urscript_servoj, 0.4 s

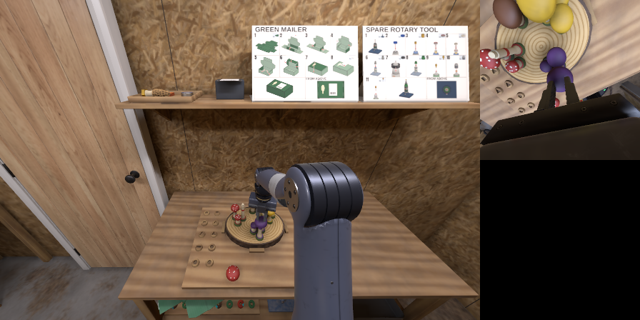R joints -6 33 82 0 64 22, 524 50 189, 1 0 -100, -27 -96 0, 20. Torso joints 509. Base. Camera 30 152 761, 87 -1 -49, -1 -100 0
servoj([-0.1064, 0.5845, 1.4323, -0.0020, 1.1190, 0.3838])
rq_move(208)
set_torso([0.509])
set_base([0.000, 0.000, 0.0000])

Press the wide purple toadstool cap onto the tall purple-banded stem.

servoj([-0.1070, 0.5830, 1.4343, -0.0041, 1.1272, 0.3856])
set_torso([0.507])
set_base([0.000, 0.000, -0.0001])
